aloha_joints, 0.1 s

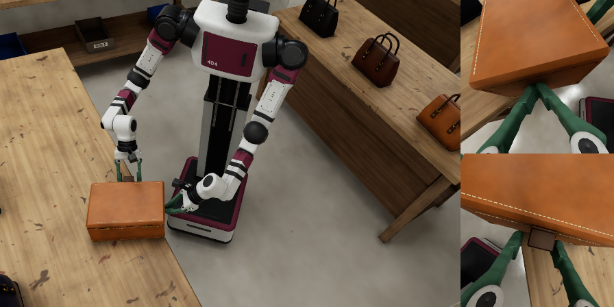R joints 0 25 92 -142 62 -23, 434 -247 88, 49 19 -85, 36 -93 0, 51. L joints 33 -7 34 -133 48 -84, 500 -73 71, 25 -66 -71, -94 -35 0, 0. Torso joints 853. Camera 1117 140 1233, -63 -4 -78, -22 97 13
[0.573, -0.127, 0.594, -2.324, 0.846, -1.472, 0.00, 0.002, 0.442, 1.607, -2.487, 1.089, -0.405, 0.51, 0.853]

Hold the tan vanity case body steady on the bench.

[0.572, -0.129, 0.592, -2.325, 0.842, -1.472, 0.00, -0.078, 0.426, 1.563, -2.389, 0.861, -0.524, 0.11, 0.853]
